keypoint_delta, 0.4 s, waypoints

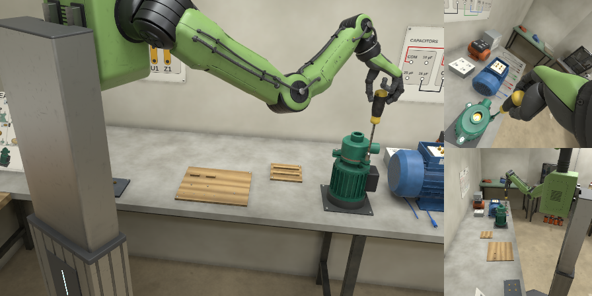R 466 381 1069, 1 100 1, 99 -1 -12, 32, tips 15 22 124, 24 70 125, 6 69 126, -10 42 56. Base. Camera 767, 1 46 89, 100 -2 0

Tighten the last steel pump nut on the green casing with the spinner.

R484508538528488400528488456t500501500i500501500m500502500r500499505 B500500500
